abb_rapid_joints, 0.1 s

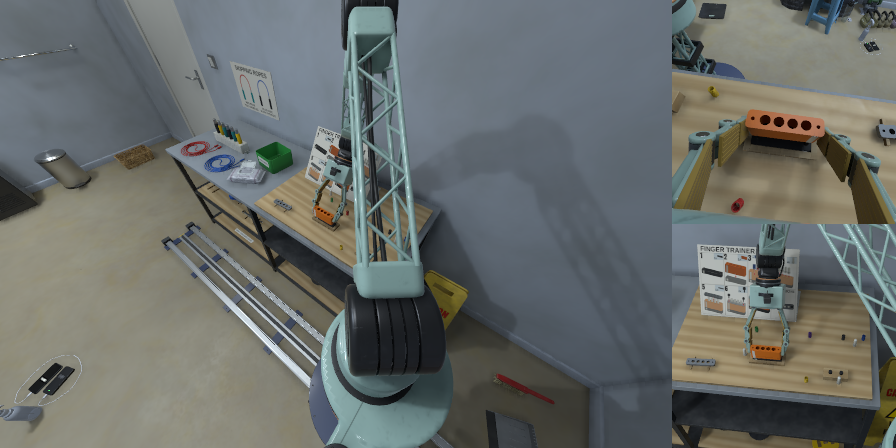R joints 51 56 102 26 52 17, 520 -419 86, 0 56 -83, 100 0 0, 113. Torso joints 233. Base. Camera 27 148 860, 40 -52 -75, -80 -60 0
MoveAbsJ [51.1,56.1,102.1,26.3,52.5,17.2], vmax, fine, tool0;
g_MoveTo 112.6;
Set_torso [233.4];
Set_base [0.0,0.0,0.0];

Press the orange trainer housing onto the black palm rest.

MoveAbsJ [51.3,56.4,101.6,26.0,52.7,17.2], vmax, fine, tool0;
g_MoveTo 99.8;
